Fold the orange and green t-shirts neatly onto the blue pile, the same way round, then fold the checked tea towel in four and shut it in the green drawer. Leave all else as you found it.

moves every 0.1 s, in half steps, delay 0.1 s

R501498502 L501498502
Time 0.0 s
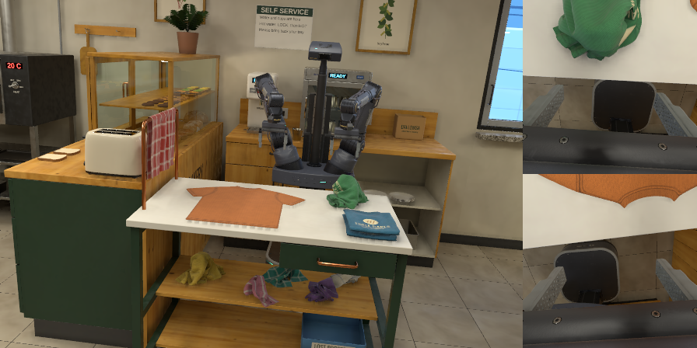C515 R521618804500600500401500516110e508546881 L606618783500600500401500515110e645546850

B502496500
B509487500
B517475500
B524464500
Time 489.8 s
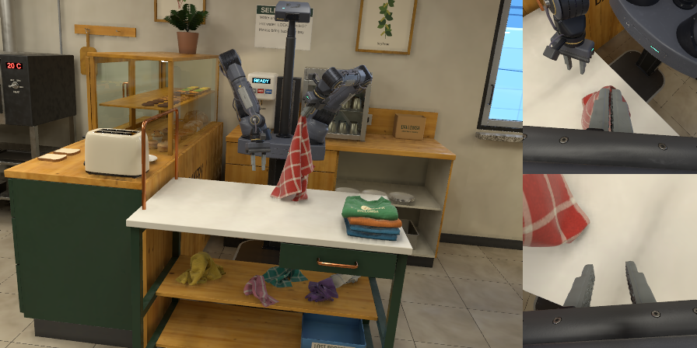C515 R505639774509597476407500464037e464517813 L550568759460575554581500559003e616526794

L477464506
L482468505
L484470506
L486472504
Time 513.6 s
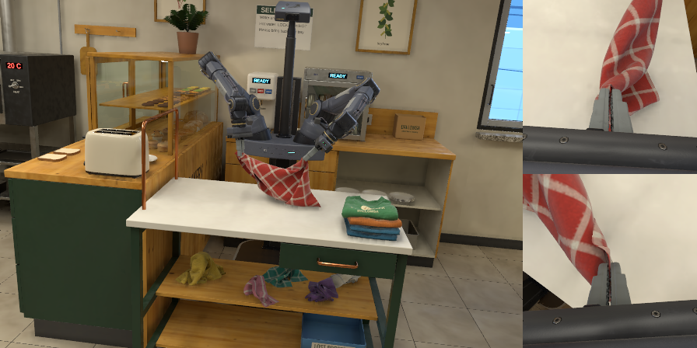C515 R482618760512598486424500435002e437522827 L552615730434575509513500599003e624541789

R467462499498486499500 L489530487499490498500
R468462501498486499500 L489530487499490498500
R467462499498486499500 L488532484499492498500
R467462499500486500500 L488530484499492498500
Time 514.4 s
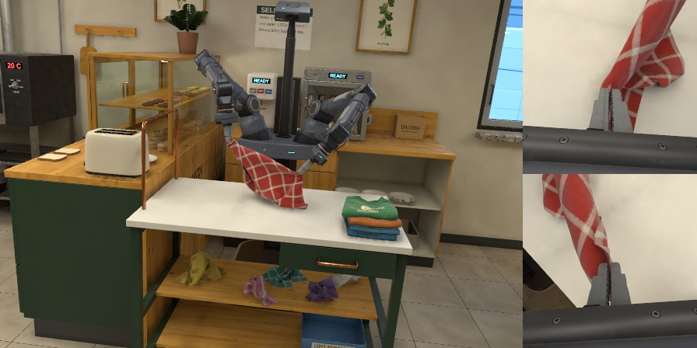C515 R470604759516598487437500423002e433520835 L548627724436577501501500600003e621546784

hold
hold
L501498502
L503498503
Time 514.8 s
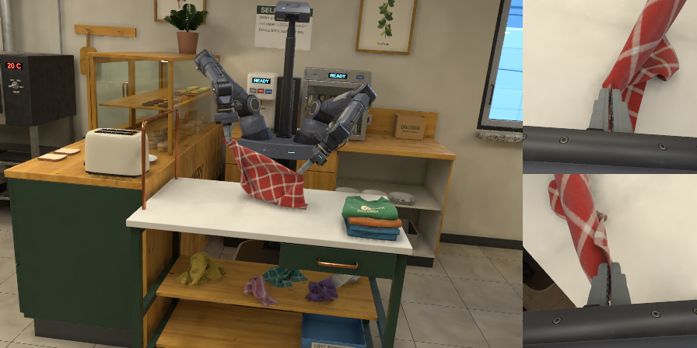C515 R470604759516598487437500422002e433520835 L548627724436577501501500600003e621546784

hold
hold
hold
hold
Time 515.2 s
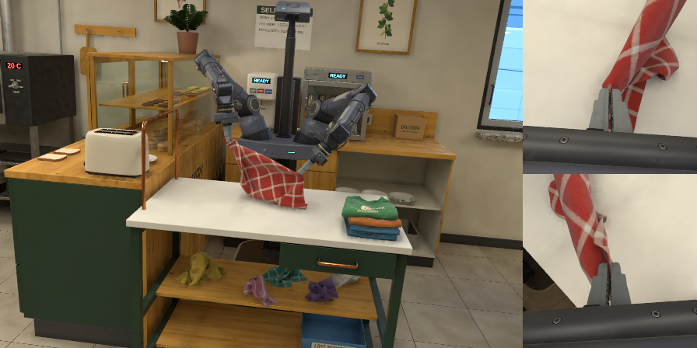C515 R470604759516598487437500422002e433520835 L548627724436577501501500600003e621546784

hold
hold
hold
hold
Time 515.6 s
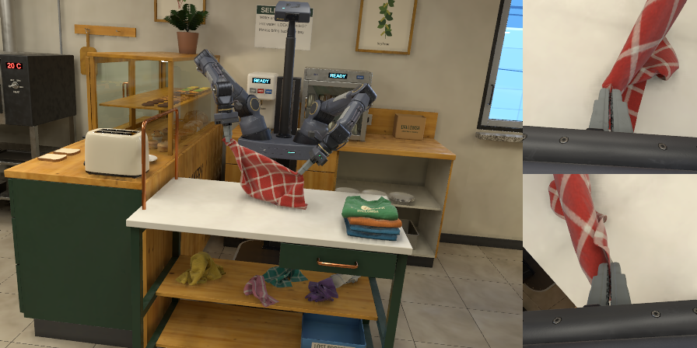C515 R470604759516598487437500422002e433520835 L548627724436577501501500600003e621546784

hold
hold
hold
hold
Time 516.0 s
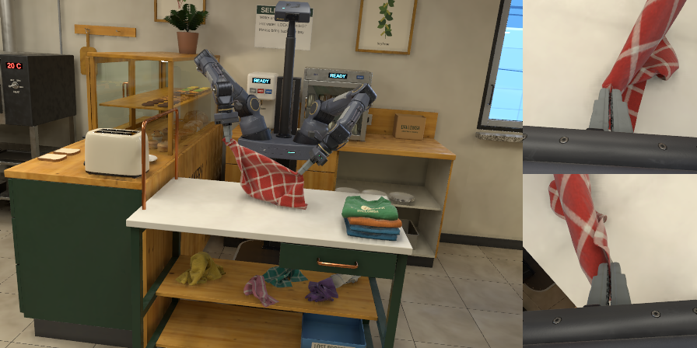C515 R470604759516598487437500422002e433520835 L548627724436577501501500600003e621546784

R503490503499498498500 L504480509
R507482504497496497500 L506460516499502502500
R509478507497494497500 L508450521499504502500
R509480507497496495500 L508452521499504502500
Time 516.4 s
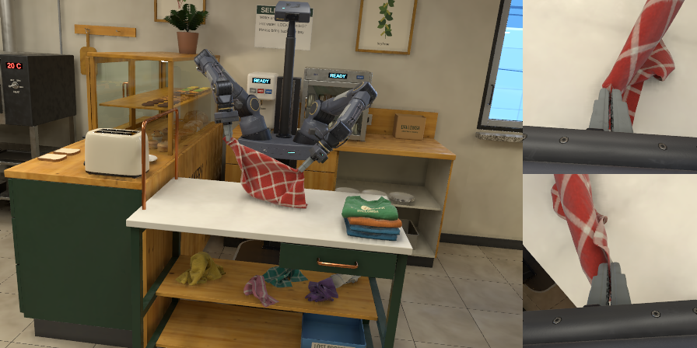C515 R471602759517597486439500421002e433519837 L549621726435576502502500600003e623541787

R507480504497496495500 L507454521499504502500
R507480504497496497500 L507454521
R509480505497496497500 L507452521500502500500
R509480505497496495500 L507452521501504502500
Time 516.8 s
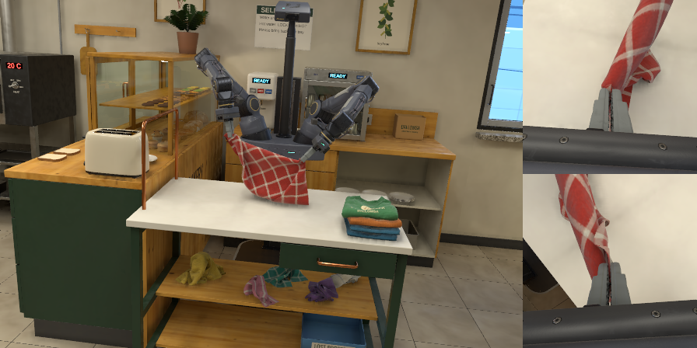C515 R472598760520597485441500420002e433518839 L550613730435576503504500600003e624537791

R509478505497496495500 L507454521
R507480504497496497500 L507454519499504502500
R509480507497496497500 L507452521
R509478507497496495500 L507454521499504502500
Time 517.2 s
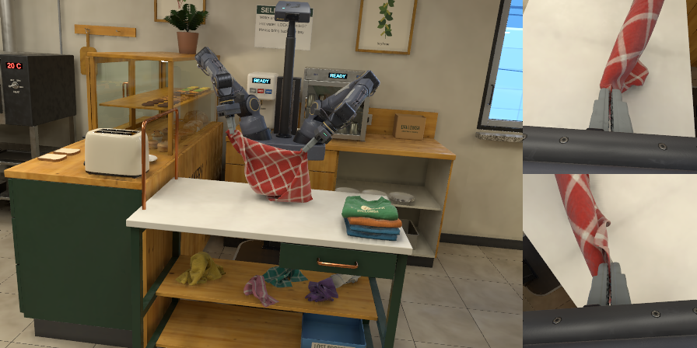C515 R474594760524596483443500418002e433517841 L552603734434575505507500600003e626531796

R505474510497494495500 L505452524
R502474513497494495500 L505452526501502502500
R501472517497494495500 L506448529
R501470517498494493500e494498521 L507450527499502502500
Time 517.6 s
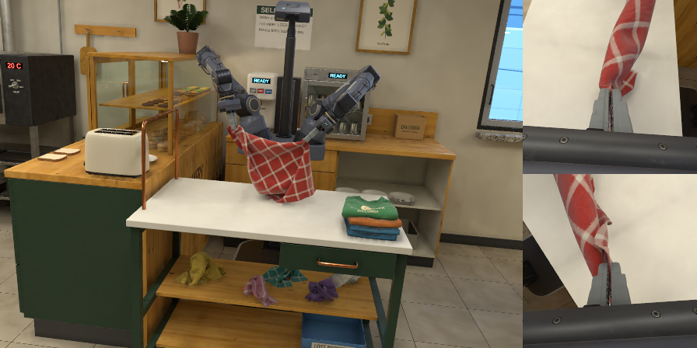C515 R475589762528594482446500416002e433515844 L553592739433574506509500600003e627525802

R504470516498494493500e494498521 L507450527499504502500
R504470516496494493500e498494520 L507452527
R502470515495494494500e500492521 L507452525501502502500
R501470517497494495500e500494521 L507452527501502502500
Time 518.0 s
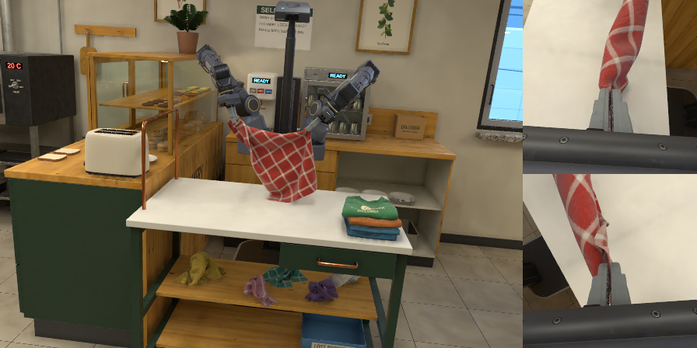C515 R476583765533592481450500414002e433514850 L555582744432573507511500599003e628519809

R503472518498494493500 L507450527
R502472515498494493500 L507450527499504502500
R502470515497494495500 L507450527
R502470515495494494500 L507452527
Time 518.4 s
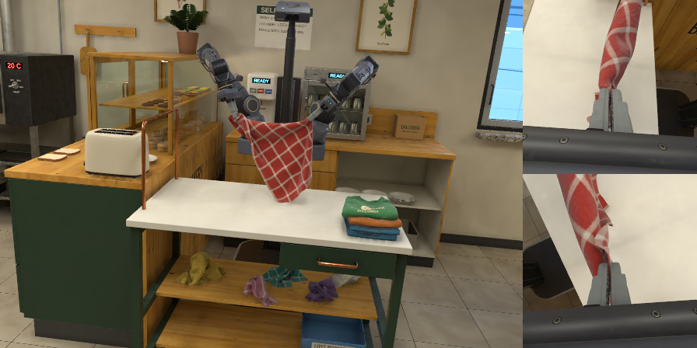C515 R476576768538590481454501411002e434511855 L556570750431572509513500599003e628513817

R503472518496494493500 L507452527501502502500
R501470517498494493500 L505450526501504502500
R501470517497494495500 L507450527
R502474515497494495500 L505454524499502502500
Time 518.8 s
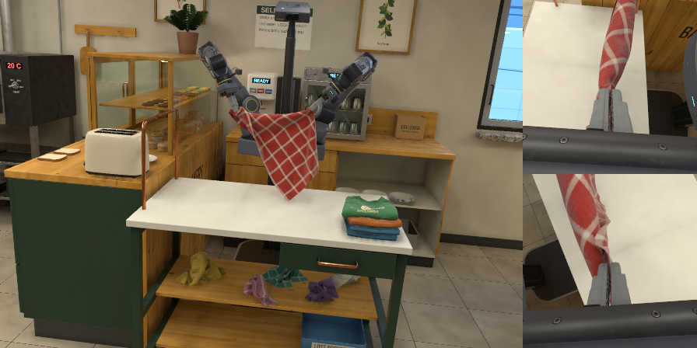C515 R477570771543588480457500410002e435510859 L558560755431571510514500599003e627510822

R503484511 L503472518
hold
hold
R499498502
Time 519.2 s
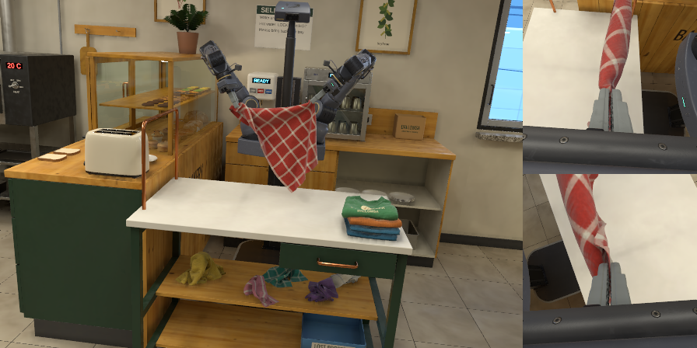C515 R477567773545587480460500408002e436509861 L558554758430571510515500599003e626508826

L501498502
hold
hold
hold
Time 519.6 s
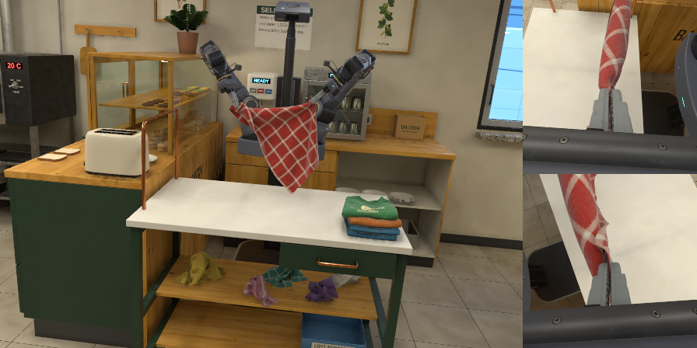C515 R477567773545587480460500408002e436509861 L558554758430571511515500599003e626508826

hold
hold
hold
hold
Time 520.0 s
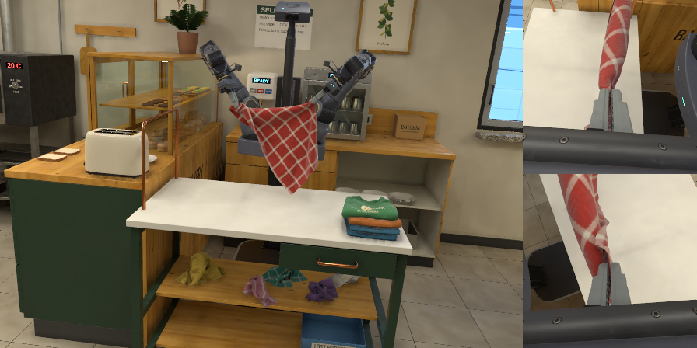C515 R477567773545587480460500408002e436509861 L558554758430571510515500599003e626508826

hold
hold
hold
hold
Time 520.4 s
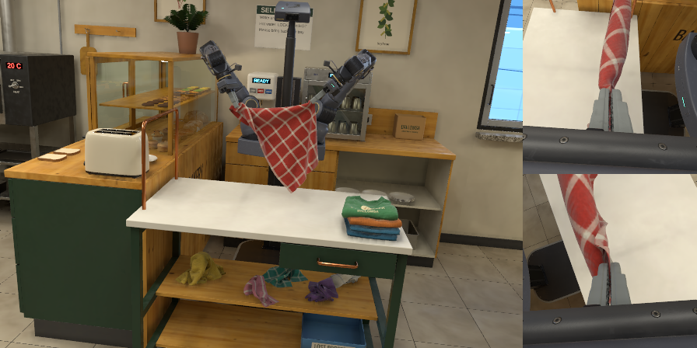C515 R477567773545587480460500408002e436509861 L558554758430571510515500599003e626508826

hold
hold
hold
hold
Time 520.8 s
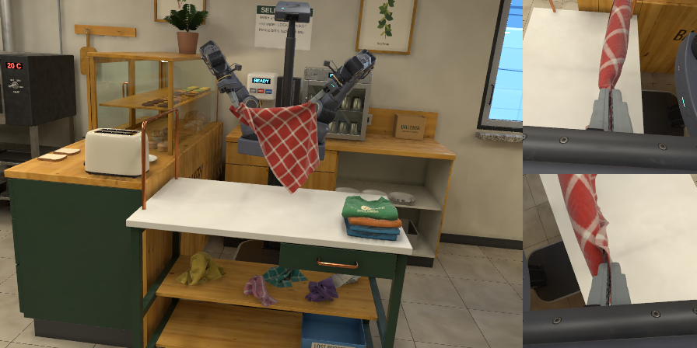C515 R477567773545587480460500408002e436509861 L558554758430571510515500599003e626508826

hold
hold
hold
hold
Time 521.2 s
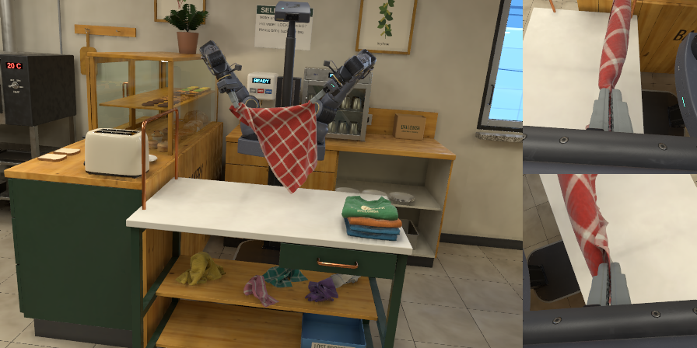C515 R477567773545587480460500408002e436509861 L558554758430571510515500599003e626508826

hold
hold
hold
hold
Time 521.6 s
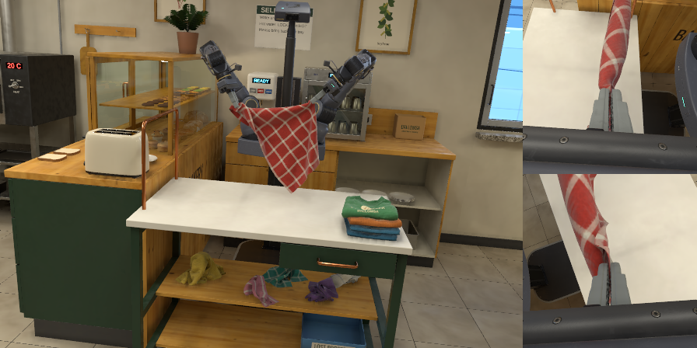C515 R477567773545587480460500408002e436509861 L558554758430571510515500599003e626508826

hold
hold
hold
hold
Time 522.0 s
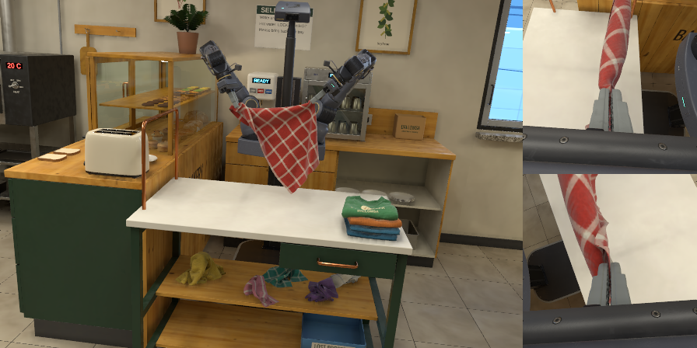C515 R477567773545587480460500408002e436509861 L558554758430571510515500599003e626508826

hold
hold
hold
hold
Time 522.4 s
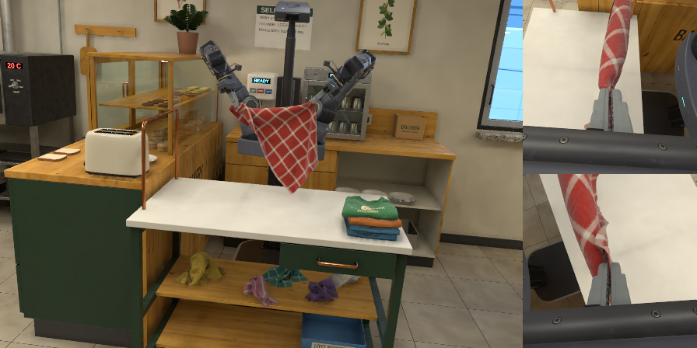C515 R477567773545587480460500408002e436509861 L558554758430571510515500599003e626508826

hold
hold
hold
hold
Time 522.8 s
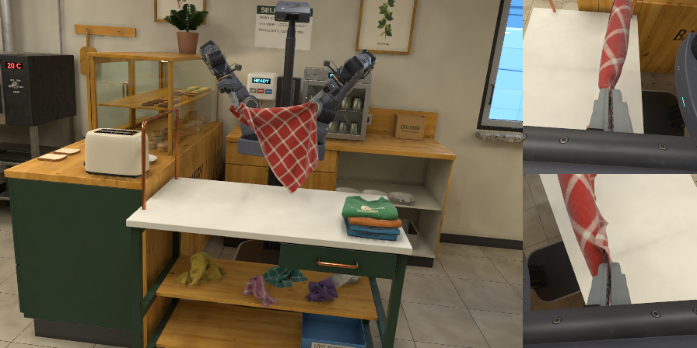C515 R477567773545587480460500408002e436509861 L558554758430571510515500599003e626508826

hold
hold
R500506494498502499500 L500506494
R499514483 L499514483500496500500
R496516478500502500500 L496516478
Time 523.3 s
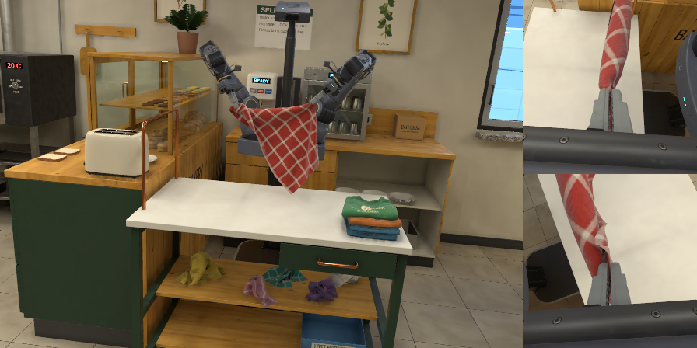C515 R477568772545587479459500409002e436509861 L558555757430571510515500599003e626509825

R495516480 L496514478500496500500
R497516480500502500500 L497516480500494500500
R497514480 L499516483500494500500
R497514480498502499500 L497514480500496500500
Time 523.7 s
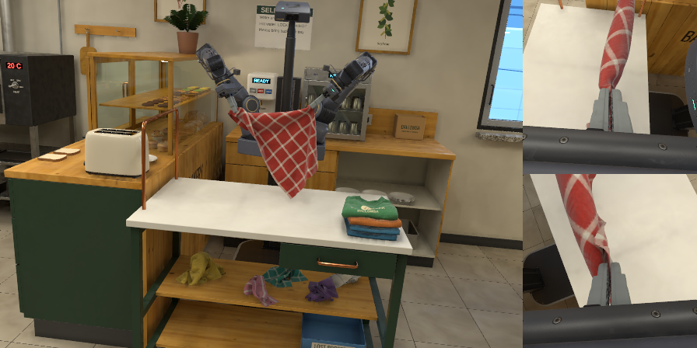C515 R476572766545587479458500409002e432513854 L557560751430571508510500599003e627511820

R497516480498504499500 L498514479500496500500
R498516479500504500500 L498516479498494499500
R496514476 L498516477498494499500
R496516476500504500500 L496514476500494500500
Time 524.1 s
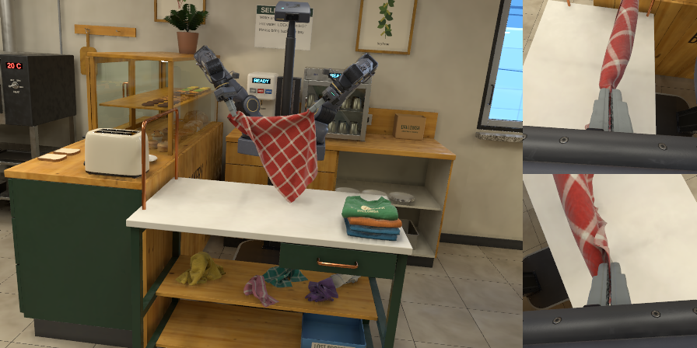C515 R475576761545587478456500410002e431515851 L557563746430571505507500600003e627513817

R496516476 L496514476500494500500
R496514476499504502500 L496516476500492500500
R496514478499504502500 L496516478500494500500
R496516478500504500500 L496516478500494500500
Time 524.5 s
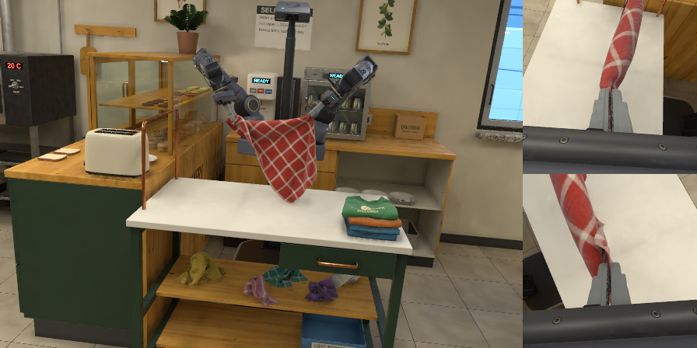C515 R474579755544587477453500412002e429519845 L556567741429571502502500600003e626515813

R496516476498504499500 L496514476499494502500
R496514476498504499500 L499514475498494499500
R496514476500504500500 L499516475498492499500
R496516476500504500500 L496516478500494500500
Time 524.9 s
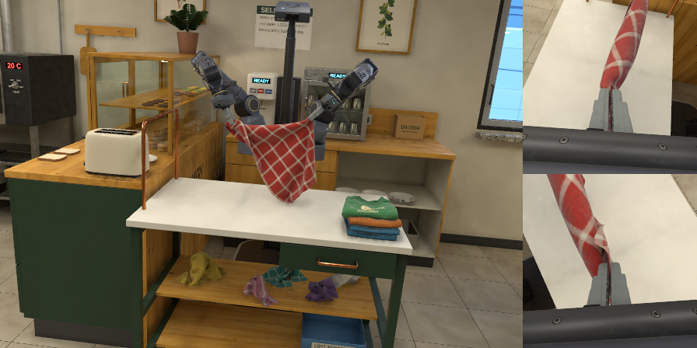C515 R473583750543587475451500413002e429521841 L555570735430571498498500600003e626518809

R496516476500504500500e493522473 L496516478500494500500
R496520476500504500500 L496520476500492500500
R496524478500504500500 L496524476500492500500
R498526477498504501500 L498526477500492500500
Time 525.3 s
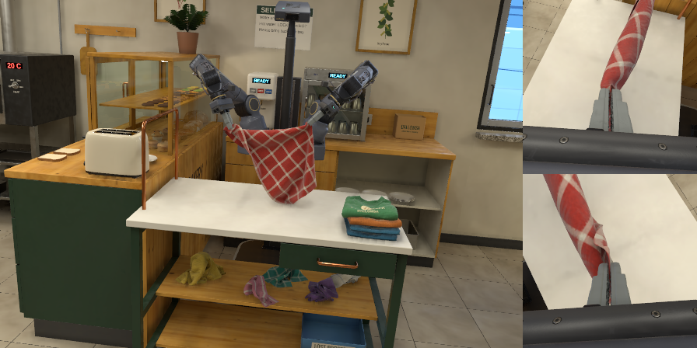C515 R472587744543587474448500415002e428526835 L554575729430571495493500600003e625520805

R498524477498504501500 L498524477498492499500
R496526478500504500500 L496524476498492499500
R495526476500504500500 L496526476500492500500
R496526476500504500500 L496526476500492500500
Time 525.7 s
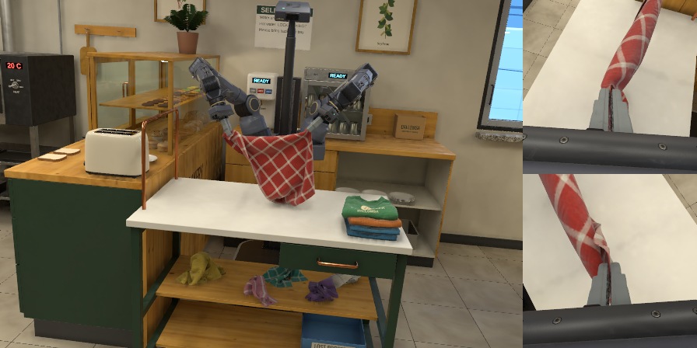C515 R471594738542587473445500416002e428530829 L553582723430571490486500599003e624524800

R498526479500504500500 L496526478500492500500
R496526478500504500500 L498524479499492502500
R496524476498504499500 L498526477500492500500
R496524476498504499500 L498526477498492499500
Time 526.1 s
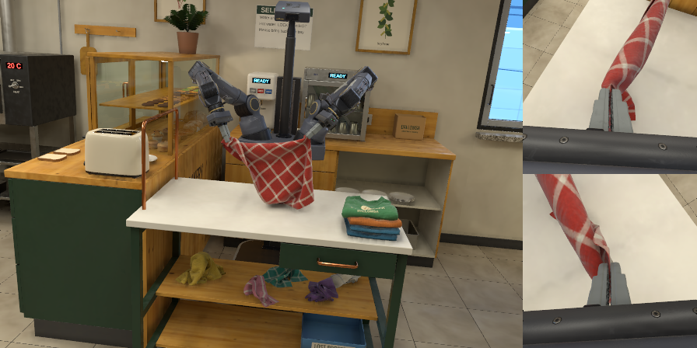C515 R471600733541587472443500418002e428534825 L552587718430570487481500598003e623527797

R496526476500504500500 L496526478498492499500
R496526476499504502500 L496526476500492500500
R498524479499504502500 L498522479500492500500
R499514489 L499514489
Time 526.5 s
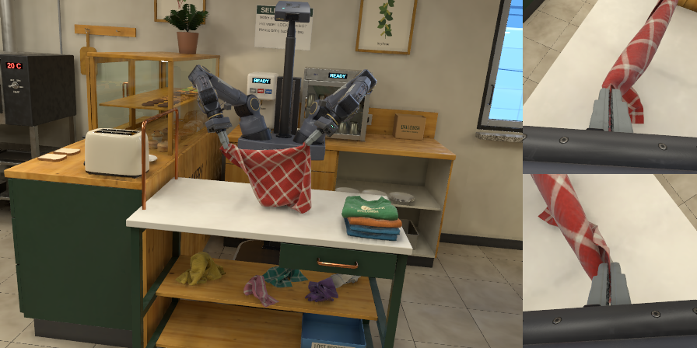C515 R470606727540587470441500419002e429538820 L551593712432571483475500597003e621531793

R501502498
L499498502
hold
hold
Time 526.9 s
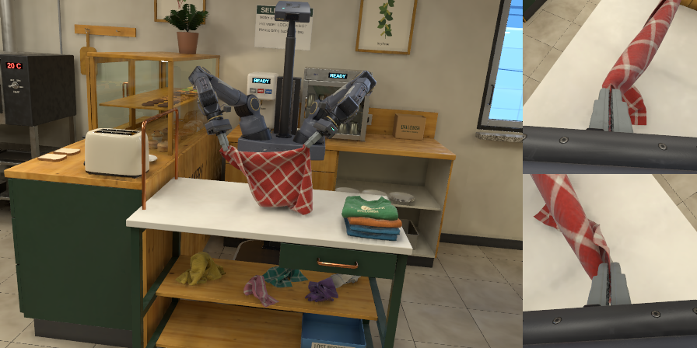C515 R470607726540587470440500420002e429539819 L551594711432571482474500597003e621532792

hold
hold
L498510493500494500500
L494520484499490502500
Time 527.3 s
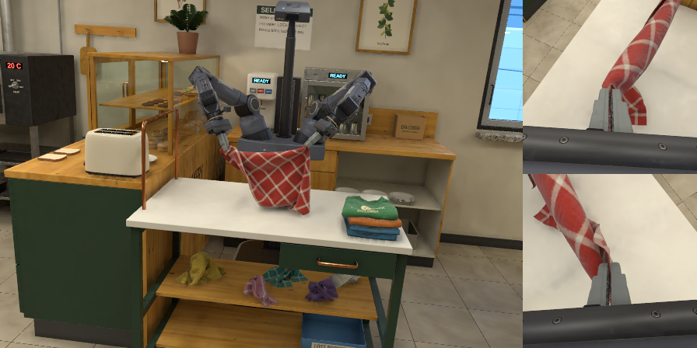C515 R470607726540587470440500420002e429539819 L551594711432571481474500596003e621532792

L491526481499490502500
L493526479500490500500
L495526480500490500500
L493524481499490502500
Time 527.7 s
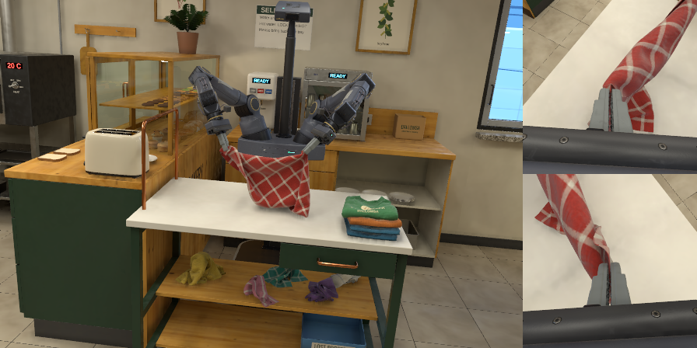C515 R470607726540587470440500420002e429539819 L549601706433570476466500594003e619535789

L492526483499490502500
L493524481498490499500
L493526479498490499500
L493526479499490502500
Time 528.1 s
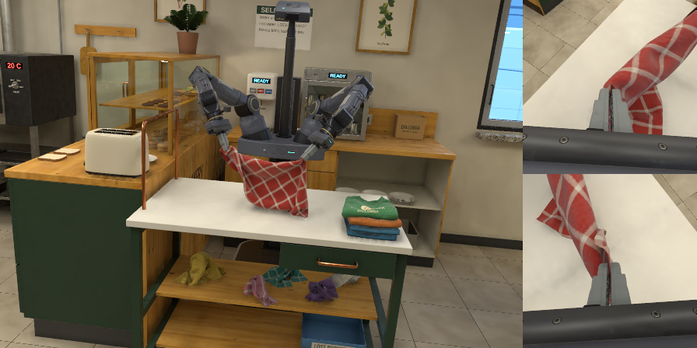C515 R470607726540587470440500420002e429539819 L547607701435570471459500591003e617538786

L494532486500492500500
L495536490501494498500
L496540493501494498500
L496538491500494500500
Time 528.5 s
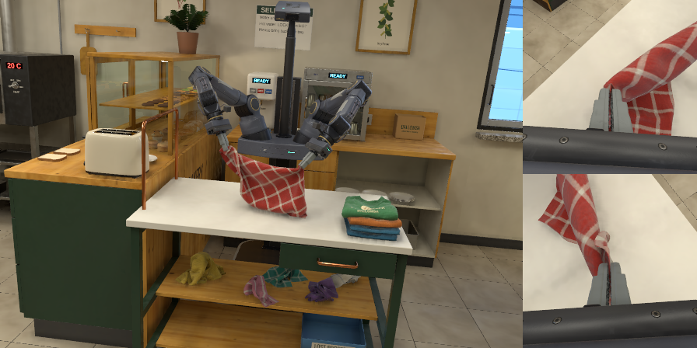C515 R470607726540587470440500420002e429539819 L546614698436570468454500589003e615542783

L496540493500494500500
L496540493501494498500
L496540493501494498500
L495540490501494498500
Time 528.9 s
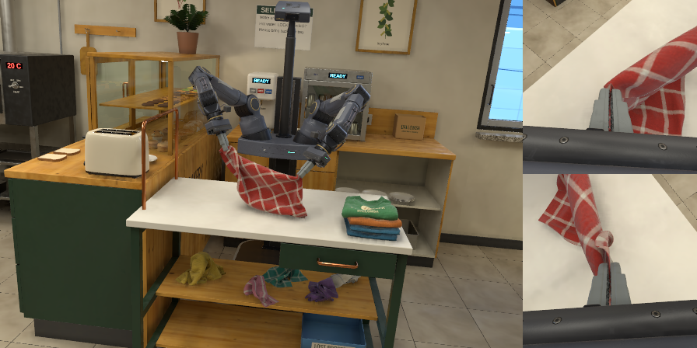C515 R470607726540587470440500420002e429539819 L545623696439571465450500587003e613547780

L495538490501494498500
L494540492501494498500
L496540493501494498500
L496536493500496500508
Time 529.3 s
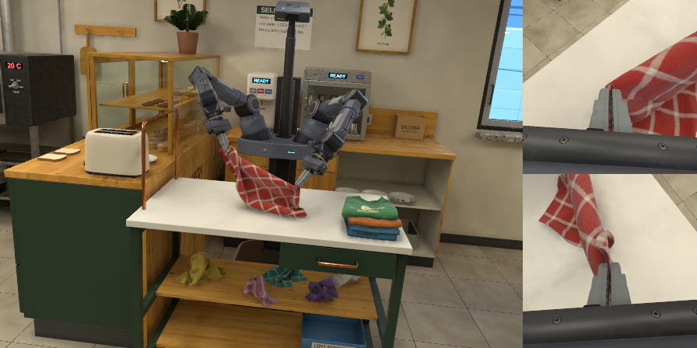C515 R470607726540587470440500420002e429539819 L543633693441572463447500585003e610553777

L499522496
L502508501500498500519
L501502502
L499502502498500499522
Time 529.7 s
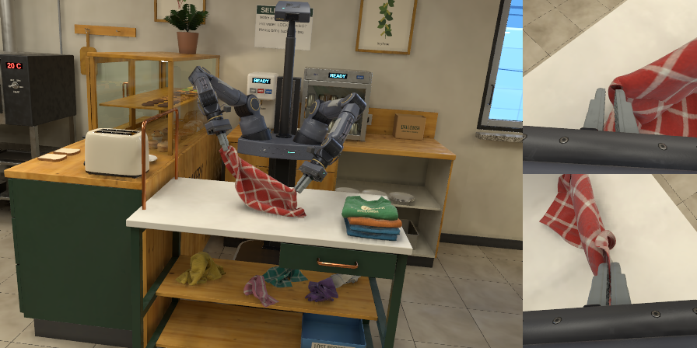C515 R470607726540587470440500420002e429539819 L543637692442572462445499584022e608557776

L499502502
L503498505
L511476512503504497500
L522452517504508493500
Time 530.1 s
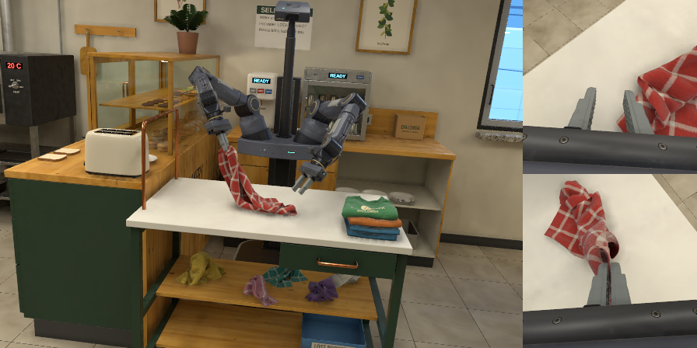C515 R470607726540587470440500420002e429539819 L544636693442573463446500584033e609555777

L526440520505510491500
L527442522505512491500
L527440522504512493500
L523446521504510493500
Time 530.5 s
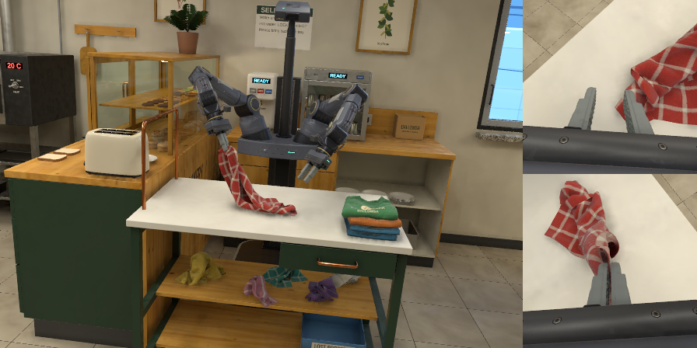C515 R470607726540587470440500420002e429539819 L549625696444577469452501588033e610547779

L515466513503506497500
hold
hold
hold
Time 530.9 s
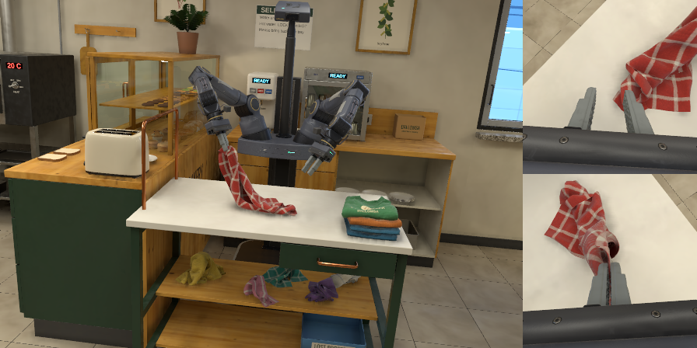C515 R470607726540587470440500420002e429539819 L552619698445579473456500590033e611542782

hold
L489512530503504490500
L478528560505506483500
L473532571504506478500
L476532568504506478500
